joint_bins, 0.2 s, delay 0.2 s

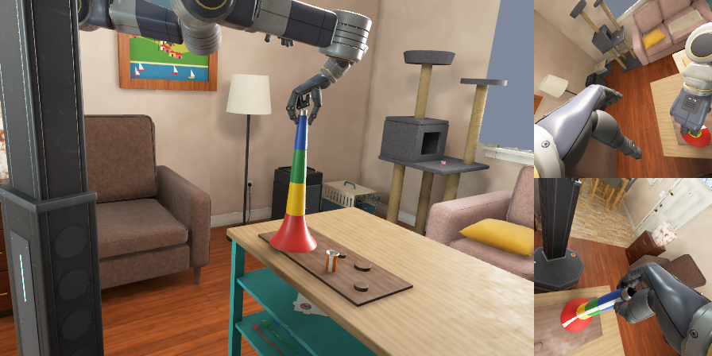R joints 29 81 -84 48 117 -96 -100, 537 -164 1155, -1 2 -100, -50 86 3, 21, tips 15 30 124, 24 66 125, 5 66 124, -10 42 56, -22 41 51. L joints -55 86 39 69 -61 -97 0, 564 -42 1379, 0 0 -100, -100 0 0, 96, tips 15 12 123, 21 -106 124, 4 -106 125, -13 -107 122, -28 -104 102. Torso joints 788. Camera -451 -765 1272, 78 57 -25, 60 -80 6

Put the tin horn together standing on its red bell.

128 129 129 129 128 128 129 17 128 128 128 128 128 128 128 128 128 128 128 128 128 128 128 128 128 128 129 128 128 128 255 128 128 128 128 128 128 128 128 128 128 128 128 128 128 128 128
